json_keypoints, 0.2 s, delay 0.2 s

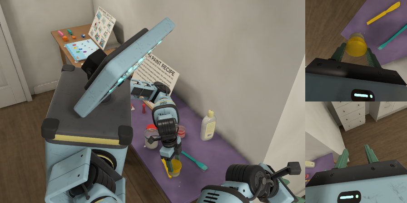R 560 -307 487, 80 16 -57, 21 -98 1, 50. L 309 70 174, 18 -12 -98, 57 82 0, 61. Base. Camera 143 -705 1127, 7 79 -61, 100 -9 0
{"right": {"points": [463.6, -326.9, 556.3, 552.8, -273.4, 487.0, 567.2, -341.5, 487.9]}, "left": {"points": [287.7, 84.0, 291.6, 332.3, 103.0, 174.6, 286.4, 36.3, 174.3]}, "base": [0.0, 0.0, 0.000]}

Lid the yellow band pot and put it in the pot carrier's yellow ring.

{"right": {"points": [463.4, -326.9, 556.1, 552.5, -273.3, 486.8, 567.0, -341.5, 487.7]}, "left": {"points": [287.4, 83.8, 291.6, 329.3, 98.9, 174.7, 289.1, 40.4, 174.2]}, "base": [0.0, 0.0, 0.043]}
